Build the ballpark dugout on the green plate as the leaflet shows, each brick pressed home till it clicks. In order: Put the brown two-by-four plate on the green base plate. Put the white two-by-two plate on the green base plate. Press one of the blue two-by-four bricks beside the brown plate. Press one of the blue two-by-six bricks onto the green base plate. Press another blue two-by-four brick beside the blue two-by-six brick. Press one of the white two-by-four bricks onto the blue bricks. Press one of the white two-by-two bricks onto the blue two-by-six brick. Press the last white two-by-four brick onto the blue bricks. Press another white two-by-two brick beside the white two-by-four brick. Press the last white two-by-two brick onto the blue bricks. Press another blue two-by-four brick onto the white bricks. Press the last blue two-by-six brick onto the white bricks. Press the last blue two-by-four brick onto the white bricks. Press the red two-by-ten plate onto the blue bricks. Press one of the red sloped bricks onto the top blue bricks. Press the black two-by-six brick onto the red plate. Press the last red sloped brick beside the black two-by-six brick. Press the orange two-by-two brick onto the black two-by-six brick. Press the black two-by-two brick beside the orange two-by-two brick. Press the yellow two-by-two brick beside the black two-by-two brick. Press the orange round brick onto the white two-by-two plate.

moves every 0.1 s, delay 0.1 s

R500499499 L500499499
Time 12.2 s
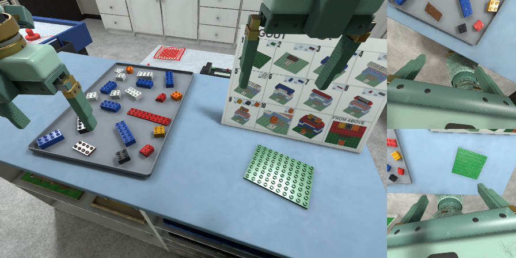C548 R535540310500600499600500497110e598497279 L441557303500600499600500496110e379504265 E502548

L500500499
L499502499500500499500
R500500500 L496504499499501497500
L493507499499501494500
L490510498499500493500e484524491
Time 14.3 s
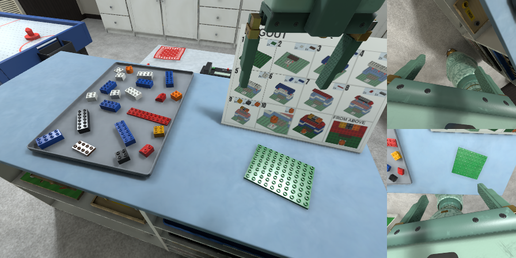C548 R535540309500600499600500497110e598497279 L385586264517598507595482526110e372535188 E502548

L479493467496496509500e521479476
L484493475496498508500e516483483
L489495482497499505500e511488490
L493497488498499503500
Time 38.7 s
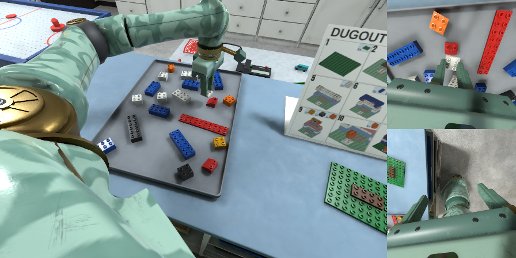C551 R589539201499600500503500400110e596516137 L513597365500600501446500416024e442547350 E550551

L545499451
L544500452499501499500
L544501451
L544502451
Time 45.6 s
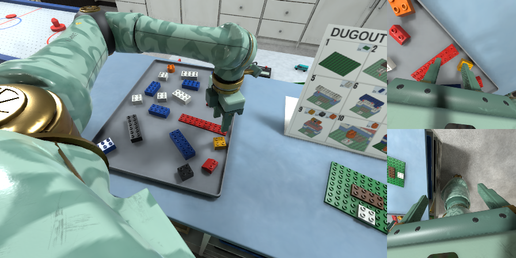C551 R589539201499600500503500400110e596516137 L516598336501600500532499405045e448542352 E550551

L446501540500482501500
L446502540500483501500
L447502541501483501500
L447502540501483501500
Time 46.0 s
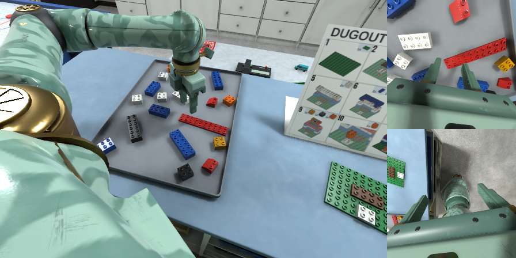C551 R589539201499600500503500400110e596516137 L493598354501600499556499417045e423539345 E550551

L447503539500483500500
L447503540500483500500
L447502540501483501500
L448502539501484501500
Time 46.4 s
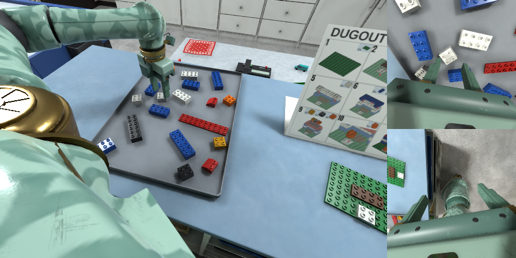C551 R589539201499600500503500400110e596516137 L469600372501600499576499435045e408536336 E550551

L449502539500484500500
L451501537500484500500
L458500532501486501500
L467500525501489501500
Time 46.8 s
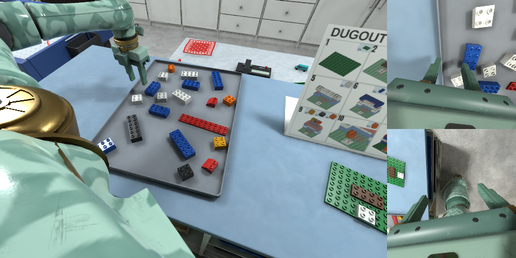C551 R589539201499600500503500400110e596516137 L447600388501600499589499455045e404534332 E550551

L478500517501493500500
L487500510501496500500
L494500504
L499500501
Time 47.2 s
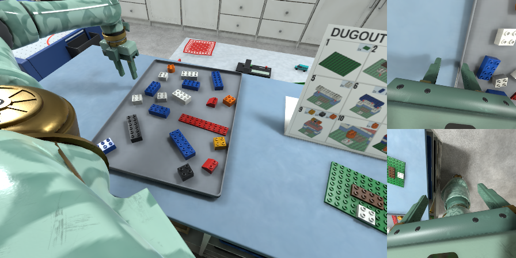C551 R589539201499600500503500400110e596516137 L438600395501600500593499464045e404534332 E550551

hold
hold
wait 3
L501499499
hold
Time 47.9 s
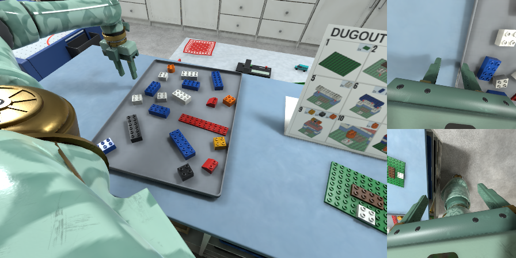C551 R589539201499600500503500400110e596516137 L438601395500600500593500464045e404534332 E550551

hold
hold
B502496500
B507486500
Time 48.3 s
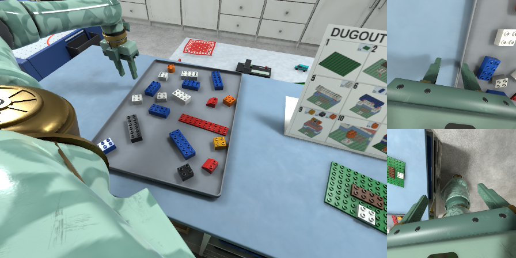C551 R589539201499600500503500400110e596516137 L439600395500600500593500464045e404534332 E550551

B513472500
B517462500
L502498499 B519459500
B517463500
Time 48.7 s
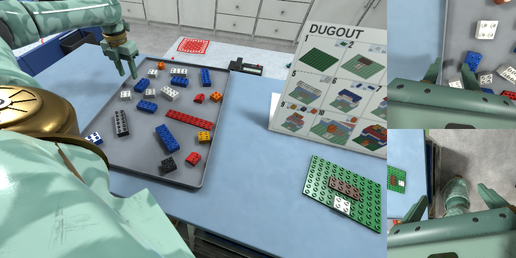C551 R589539202499600500503500400110e593516139 L439600395500600500593500464045e401534333 E550551

B512474500
B506487500
hold
hold
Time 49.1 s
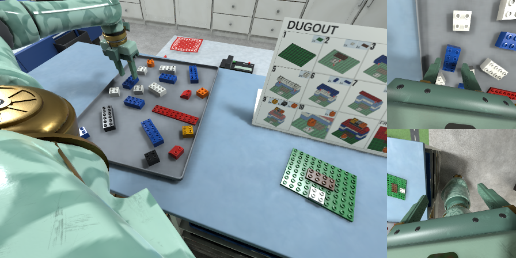C551 R589539202499600500503500400110e595516137 L439600395500600500593500464045e404534332 E550551

hold
hold
L500501500
L499503500
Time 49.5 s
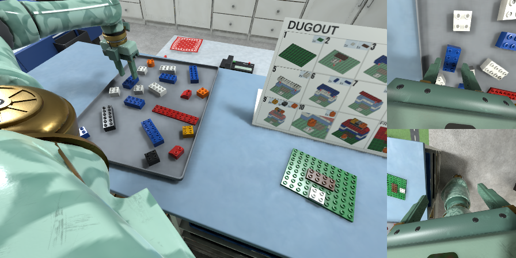C551 R589539201499600500503500400110e596516137 L439600395500600500593500464045e404534332 E550551

L500509500
L501514500
L501513500
L500509499
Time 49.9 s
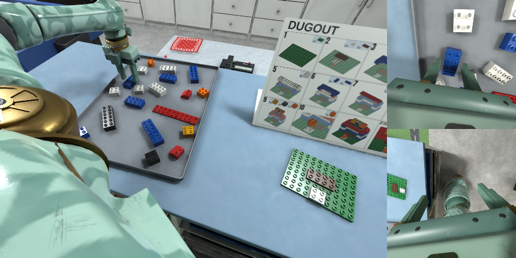C551 R589539201499600500503500400110e596516137 L439605395500600500593500464045e405535333 E550551

L500504499
L500501500500500500460
L500500500500500500460
L500500500500500500460
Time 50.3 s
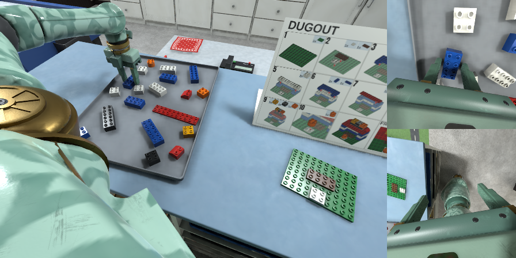C551 R589539201499600500503500400110e596516137 L439607395500600500593500464031e405535333 E550551

L499499500500500500490
L499499500500500500490
L500500499500500500490
L500499499
L500493499
L503485498
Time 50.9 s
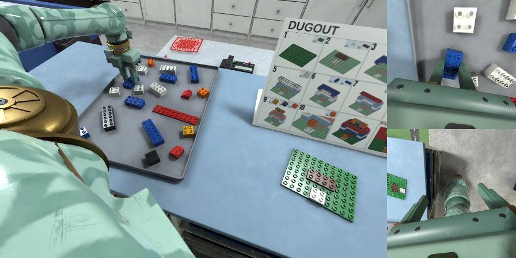C551 R589539201499600500503500400110e596516137 L439607395500600500593500464030e405535333 E550551

L510479493
L518476488
L529483481500501500500
L539493475499502500500
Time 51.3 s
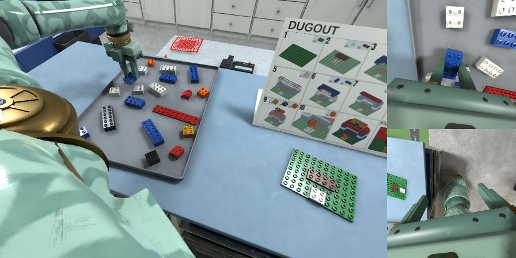C551 R589539201499600500503500400110e596516137 L444599392500600500593500464030e404534332 E550551

L548497470499502500500
L554497466499502500500
L556497464499502500500
L556498464499502499500
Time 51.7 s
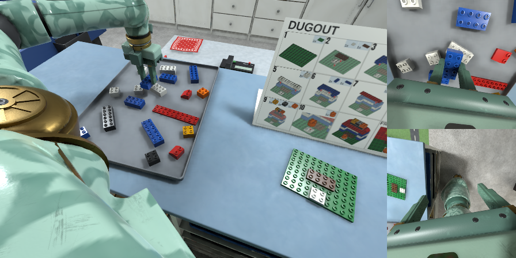C551 R589539201499600500503500400110e596516137 L464596380499600500592501461030e407534335 E550551

L555498464500503499500
L555497464
L556496464499502500500e540508521
L556497465499502500500
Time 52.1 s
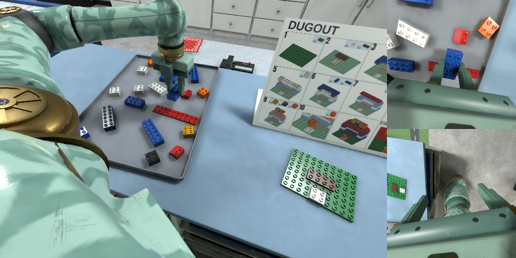C551 R589539201499600500503500400110e596516137 L488595364500600501591501458030e419540343 E550551

L555497465500502499500
L555499464500503499500
L555500464
L555501465500502500500
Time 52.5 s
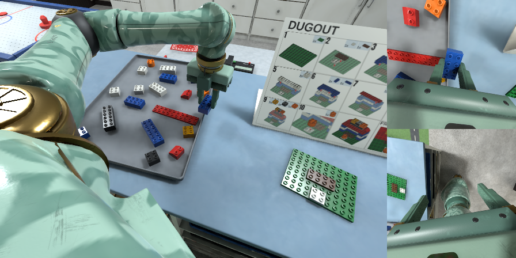C551 R589539201499600500503500400110e596516137 L513594348499600500589501455030e441542351 E550551

L555502465500502499500
L555504464499502499500
L555505464499502499500
L555506465500502499500
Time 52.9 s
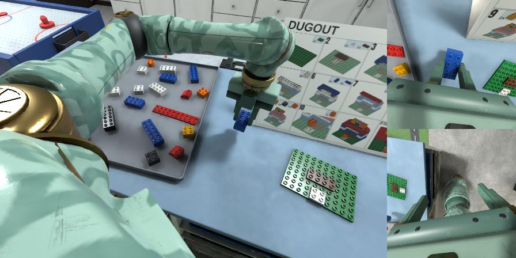C551 R589539201499600500503500400110e596516137 L537596332499600500588501452030e468544351 E550551

L555506465500502499500e558508479
L555506465500503499500
L555506465
L556504465500502498500
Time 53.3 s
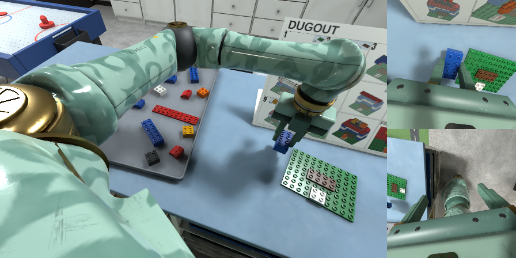C551 R589539201499600500503500400110e596516137 L562598316498600500586501449030e495546342 E550551

L554503465500502498500
L552502467500502498500
L544503472500502498500
L535506478
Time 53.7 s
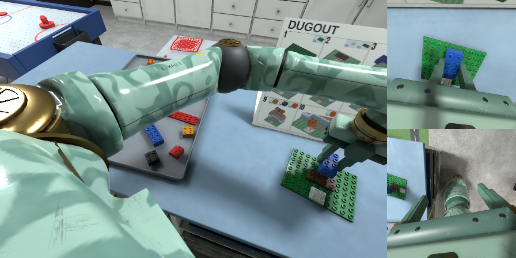C551 R589539201499600500503500400110e596516137 L586600301499600500585501447030e517546323 E550551

L524508486500501499500
L514508493
L506505498
L501502500
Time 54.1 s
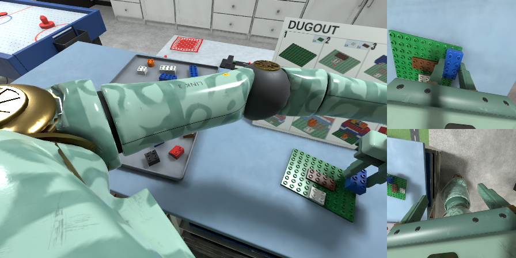C551 R589539201499600500503500400110e596516137 L597603293499600500584501445030e526547308 E550551

hold
hold
hold
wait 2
L499500501
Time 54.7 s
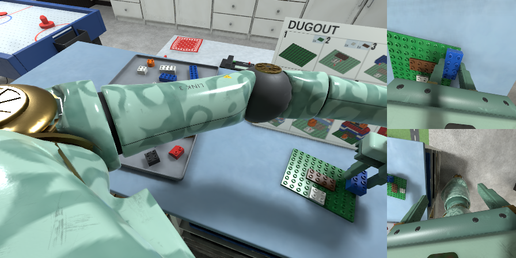C551 R589539201499600500503500400110e596516137 L598603293500600500584500445030e526547307 E550551

hold
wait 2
L500500500
L500502500
L500503500
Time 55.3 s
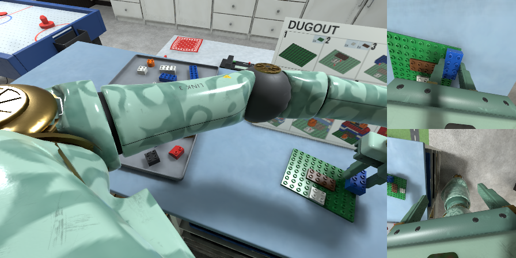C551 R589539201499600500503500400110e596516137 L597604294500600500584500445030e526547307 E550551

L500504500
L499504500
L499504500
L500505500
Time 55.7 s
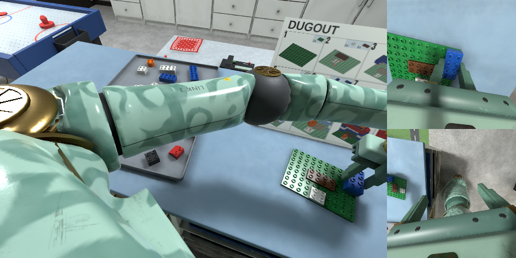C551 R589539201499600500503500400110e596516137 L598606294500600500584500445030e526548307 E550551

L500508500
L500511500
L499514500500500500500
hold
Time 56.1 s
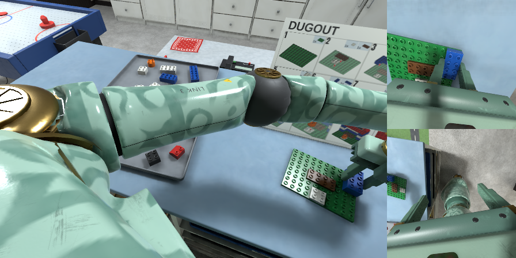C551 R589539201499600500503500400110e596516138 L598607294500600500584500445030e527549307 E550551

hold
L500505500
L500500499500500500510
L500499499
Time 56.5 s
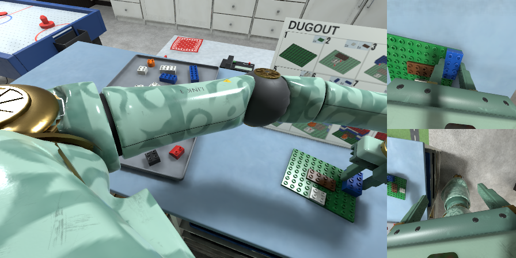C551 R589539201499600500503500400110e596516137 L598607294500600500584500445030e527549307 E550551

hold
hold
hold
L500499500
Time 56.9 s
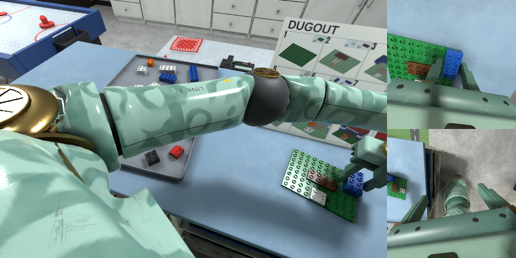C551 R589539201499600500503500400110e596516137 L598606294500600500584500445040e526549307 E550551

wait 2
L499498500
L499495500
L500492500
L499487500
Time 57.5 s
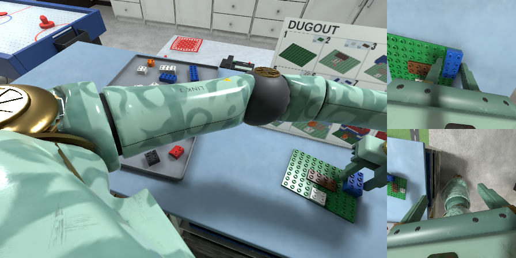C551 R589539201499600500503500400110e596516137 L598606294500600500584500445040e526548307 E550551

L498485500
L491490504500504500500
L483495507500508500506
L471498512500514500500
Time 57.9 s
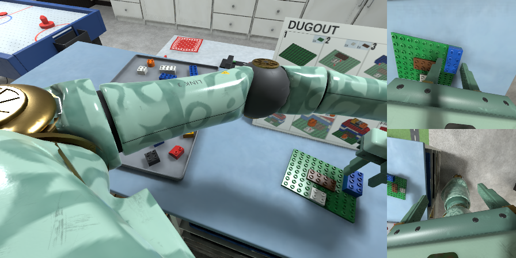C551 R589539201499600500503500400110e596516137 L596601294500600500582500443040e525546310 E550551

L460499518500520501500
L451498524500524501500
L445498529500528501500
L443497533500530501500
